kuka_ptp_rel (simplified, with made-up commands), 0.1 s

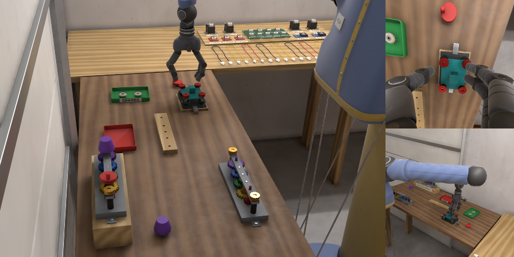R joints 115 72 -130 122 -72 -2 -45, 563 -491 110, 0 1 -100, -100 -3 0, 70, tips 0 -47 177, 15 46 178, -15 46 178. Torso joints 795. Base. Camera 884 1309 915, -17 -85 -50, -98 18 2

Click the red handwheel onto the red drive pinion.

PTP_REL {A1 -0.23, A2 1.52, A3 0.37, A4 -2.53, A5 -0.53, A6 0.36, A7 -3.49}
GRIP(70.8)
